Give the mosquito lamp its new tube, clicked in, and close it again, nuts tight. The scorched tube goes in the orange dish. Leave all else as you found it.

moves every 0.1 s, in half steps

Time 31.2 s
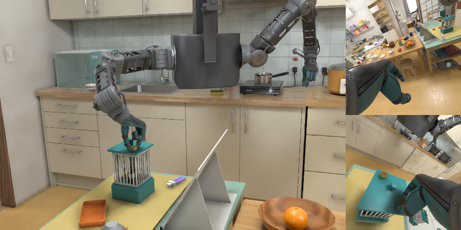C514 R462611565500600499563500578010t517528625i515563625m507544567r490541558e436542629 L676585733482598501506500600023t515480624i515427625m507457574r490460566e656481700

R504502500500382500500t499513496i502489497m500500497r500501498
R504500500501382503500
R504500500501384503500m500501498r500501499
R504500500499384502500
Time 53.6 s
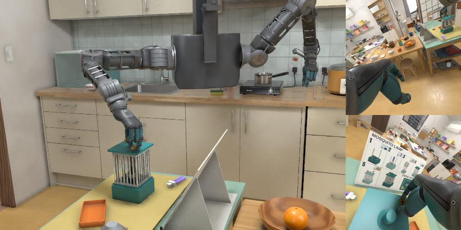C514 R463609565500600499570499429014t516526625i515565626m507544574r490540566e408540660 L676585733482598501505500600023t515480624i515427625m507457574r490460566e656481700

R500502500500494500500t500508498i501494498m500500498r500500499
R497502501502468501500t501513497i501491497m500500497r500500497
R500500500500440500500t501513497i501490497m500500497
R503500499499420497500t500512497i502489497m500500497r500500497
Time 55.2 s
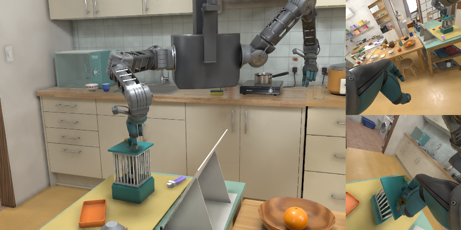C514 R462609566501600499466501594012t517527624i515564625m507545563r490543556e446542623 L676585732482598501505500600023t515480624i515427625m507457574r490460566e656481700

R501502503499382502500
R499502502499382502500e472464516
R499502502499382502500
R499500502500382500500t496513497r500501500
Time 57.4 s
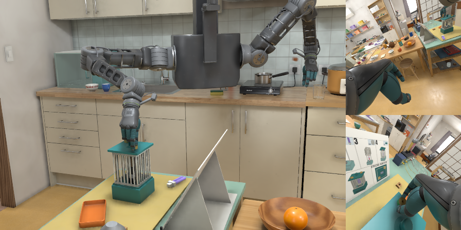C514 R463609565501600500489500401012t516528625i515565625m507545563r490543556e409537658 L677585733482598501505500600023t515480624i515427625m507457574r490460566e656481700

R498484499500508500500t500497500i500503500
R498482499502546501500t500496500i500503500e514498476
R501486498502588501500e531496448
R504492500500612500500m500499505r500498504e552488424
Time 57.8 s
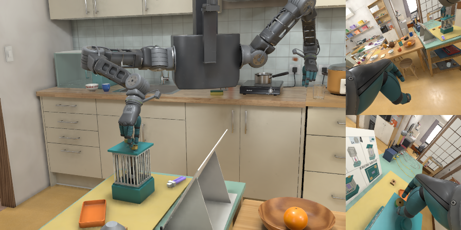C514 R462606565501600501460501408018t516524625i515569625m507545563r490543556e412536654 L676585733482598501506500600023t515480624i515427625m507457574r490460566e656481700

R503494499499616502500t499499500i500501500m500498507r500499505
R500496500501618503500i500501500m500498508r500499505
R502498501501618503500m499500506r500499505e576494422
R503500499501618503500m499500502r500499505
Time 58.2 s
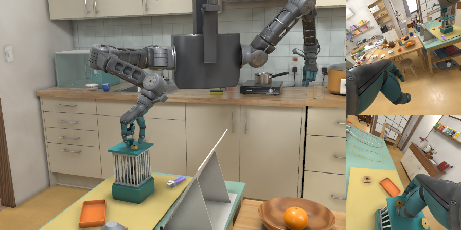C514 R462605565501600500405501468018t515523625i515570625m507543571r490542562e426534638 L676585733482598501506500600023t515480624i515427625m507457574r490460566e656481700

R503500499501618503500m500500502r500499504e576506438
R502502501502618501500m500501502r500499502e574504446
R502502501502616501500m500501502e568500456
R500500500502616501500e560500466
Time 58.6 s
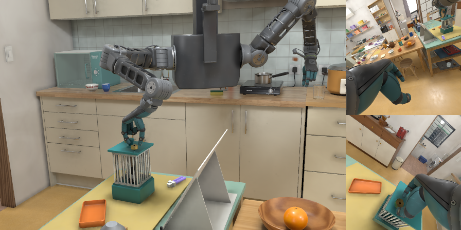C514 R462606565501600500413501549019t515523625i515570625m506543574r490540566e440535627 L676585733482598501506500600023t515480624i515427625m507457574r490460566e656481700

R500500500502616501500
R500500500500616500500e533518480
R500502500500614500500
R500500500500614500500
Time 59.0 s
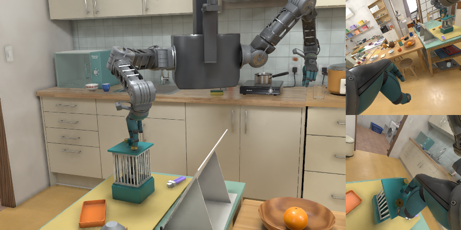C514 R462606565500600499477501597019t515523625i515570625m506544574r490540566e447538623 L676585733482598501505500600023t515480624i515427625m507457574r490460566e656481700

R500502500502616501500
R500502500500616500500
R497500501500616500500
R497500501501616498500
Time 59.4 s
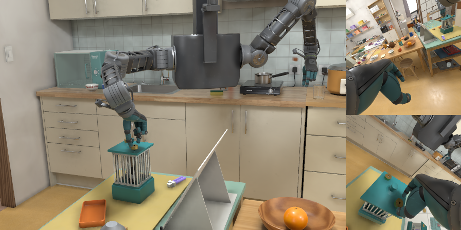C514 R463606565499600499556501583019t515523625i515570625m506544574r490540566e439541627 L676585733482598501505500600023t515480624i515427625m507457574r490460566e656481700

R499502502501616498500
R500502500500616500500
R499500502498616499500
R499502502498616499500
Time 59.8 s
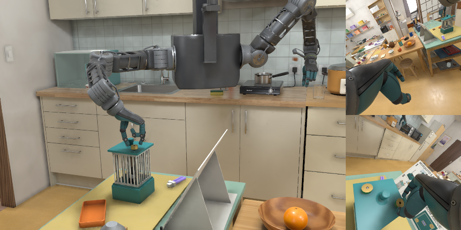C514 R462606565499600501599501515019t515523625i515570625m506544574r490540566e421541642 L676585733482598501505500600023t515480624i515427625m507457574r490460566e656481700

R499506502498614499500
R501508503498602499500
R502508501497588501500
R502508501497574501500
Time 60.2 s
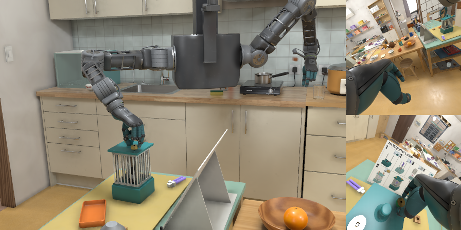C514 R462608565500600501583501444019t515523625i515570625m506544574r490540566e410540657 L676585733482598501505500600023t515480624i515427625m507457574r490460566e656481700

R503504502498544499500
R502500501498516499500
hold
hold
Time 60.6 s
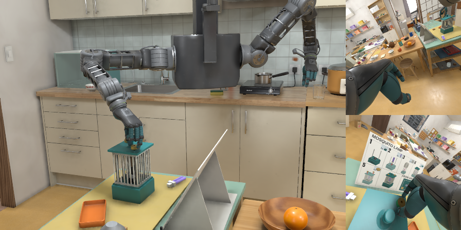C514 R462608565500600500571500429019t515523625i515570625m506544574r490540566e408540660 L676585733482598501505500600023t515480624i515427625m507457574r490460566e656481700

R502502501500500500500
hold
hold
R500504500t500505500i500496500
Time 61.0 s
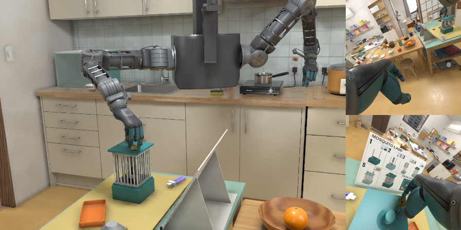C514 R463608565500600500570500429019t515523625i515570625m506544574r490540566e408540660 L676585733482598501505500600023t515480624i515427625m507457574r490460566e656481700

R500508500
Rt500505500i500496500
Rt499500500i500495500
hold
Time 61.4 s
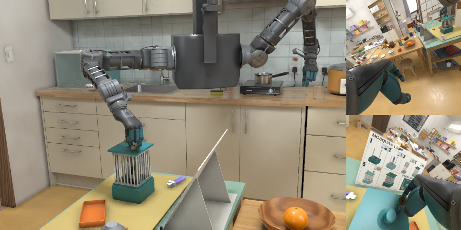C514 R462609565500600500571500429013t515527625i515566625m506544574r490540566e408540660 L676585733482598501505500600023t515480624i515427625m507457574r490460566e656481700

R502500501500494500500t500501500i500499500
R502500501500468500500t501507499i501496499
R500500500500442500500t501512497i501492497m500500497r500500497
R500500500500424500500t501514496i501488496
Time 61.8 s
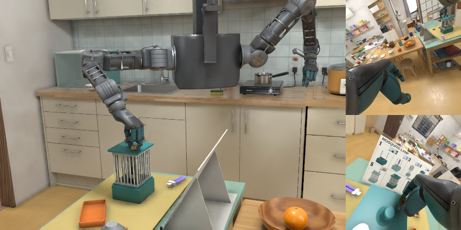C514 R463609566500600500584500445011t516529625i516565625m506544573r490540565e410541657 L676585733482598501505500600023t515480624i515427625m507457574r490460566e656481700

R502500501500408500500m500500497r500500497
R503498499501394498500i502488497m500500497r500500497
R504498500501384498500m500500497
R504498500500380500500m500500497r500500497e586502407
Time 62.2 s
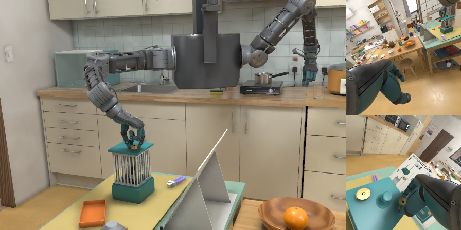C514 R462609566500600500599500514010t516529624i515564625m506544569r490540561e420543643 L676585733482598501506500600023t515480624i515427625m507457574r490460566e656481700

R503500502500378500500m500500497r500501497
R503498502500378500500
R503500502500378500500t499514497m500500497r500501498
R503500502499380502500
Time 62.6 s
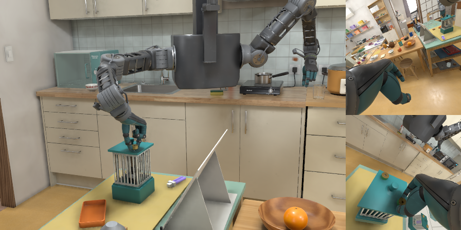C514 R462609566501600499554500584011t517528624i516563625m506544566r490541558e438544627 L676585732482598501506500600023t515480624i515427625m507457574r490460566e656481700

R503500502501416503500t498514496m500500497r500501498
R502500501501462503500
R499500502
hold
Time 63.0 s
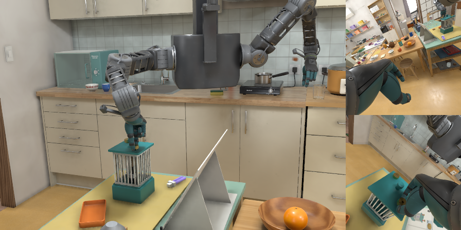C514 R463609566501600500519500598011t516528624i516563625m507544563r490542556e444544624 L676585732482598501505500600023t515480624i515427625m507457574r490460566e656481700

Rt499512497i501492498m500501500r500501500
R500500500t500505499i501497499
R501498498t500499500i500501500m500499500r500499500
R501492498t500497500i500503500m500499500r500499500
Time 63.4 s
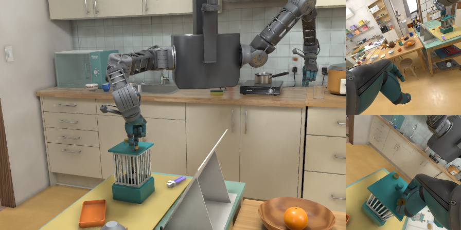C514 R463609566501600500519500598014t517525625i516563625m507544563r490542556e445544624 L676585733482598501505500600023t515480624i515427625m507457574r490460566e656481700

R501486498t500496500i500505500
R500492500499514502500
R498504499499530502500t500499500i500503500m500500501r500500501
R498508499500528500500t499500500i499502500m500500505r500499505
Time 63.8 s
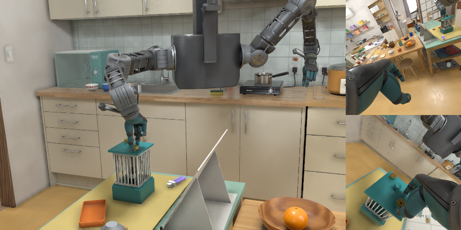C514 R463608566500600500532500595018t517522625i516568625m507544563r490542557e444543625 L676585733482598501505500600023t515480624i515427625m507457574r490460566e656481700

R498502499500514500500m500499507r500498506
R500500500i500502500m500499507r500498506
Ri500501500m500500506r500500505
Rm500501504
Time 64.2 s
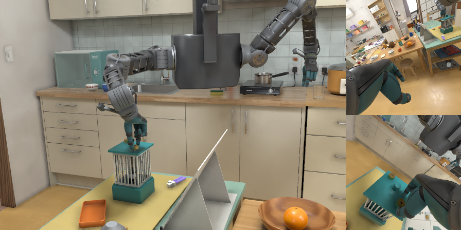C514 R463608566500600500535500594019t516523625i515570625m507543572r490540564e443544625 L676585733482598501505500600023t515480624i515427625m507457574r490460566e656481700

Rm500500502r500500502
Rt499505499i500498500m500501502r500500501
R499504497t499506499i500496500r500500501
R498508496t500506500
R499508497t500499500i500496500
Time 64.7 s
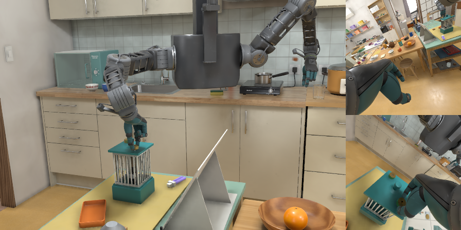C514 R463609565500600500535500594014t515527624i515567625m507544574r490540566e443544625 L676585733482598501505500600023t515480624i515427625m507457574r490460566e656481700

Ri500496500
Ri500496500
R500502500502498501500t500502500i500499500
R498500499500466500500t501507499i501496499m500500498r500500498
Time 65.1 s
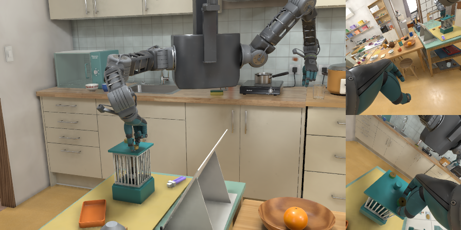C514 R463610565500600500534500594014t515525624i515565625m507544575r490540566e444545624 L676585733482598501505500600023t515480624i515427625m507457574r490460566e656481700

R500500500500426500500t501508498i501494498m500500497r500500497
R500500500500402500500t500506499m500500497e523480488
R500500500500396500500t499506499m500500497r500500497
R498498499500394500500m500500497r500500497
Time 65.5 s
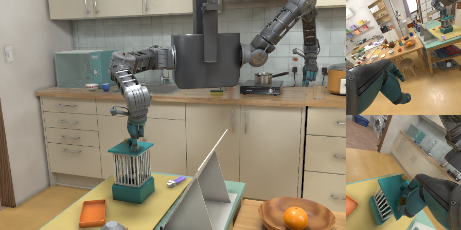C514 R462610565500600500474500597011t516528624i516564625m507544571r490540563e448541623 L676585733482598501506500600023t515480624i515427625m507457574r490460566e656480701

R497498501500394500500i501494499m500500497
R497500501500394500500m500500497r500500497e473466514
R497500501500396500500
R497498501500396500500t499507498m500500497r500501498
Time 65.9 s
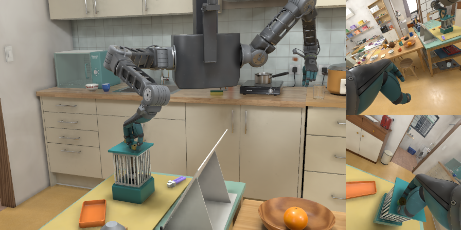C514 R462610565500600500415500552011t516527624i516563625m507544568r490541559e443535625 L676585733482598501505500600023t515480624i515427625m507457574r490460566e656481700

R497500501500396500500
R497500498500396500500
R497500498500398500500i500496499m500500499r500501499e443478545
R496498500500416500500
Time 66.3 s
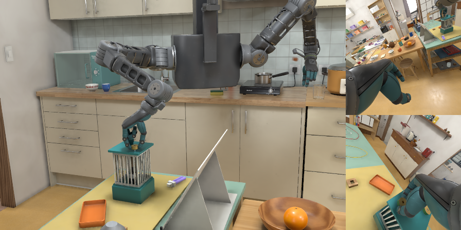C514 R462610564500600500402500481012t515527624i516563625m507544565r490542558e432530633 L676585733482598501505500600023t515480624i515427625m507457574r490460566e656481700

R497496501500438500500
R497494501501452498500e462506533
R497492498499456497500e462516533
R497492498499458497500e464514534
